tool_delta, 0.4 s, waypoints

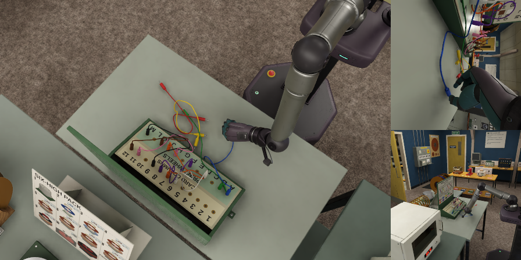R 129 1343 472, -17 70 69, -98 -3 -21, 10, tips 15 29 124, 15 65 125, 6 43 74, -10 40 66, -21 39 60. Base. Camera 2192, -1 95 32, 100 1 0

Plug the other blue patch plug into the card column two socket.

R501499500506489500500t500500500i499500500m500500500r500500500l500500500 B500500500
